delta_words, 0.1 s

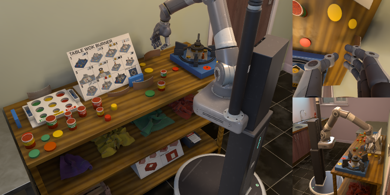R 61 873 1738, -15 97 18, -75 -23 62, 15, tips 0 -20 175, 30 18 178, 0 19 178, -30 19 179. Base. Camera 1010, -2 60 80, 100 4 0

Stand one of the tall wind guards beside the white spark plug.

R left 33 down 13 away 38 tipaway 2 cw 7 tipleft 3 open 1t500499500i500500500m500500500r500500500 B500500500
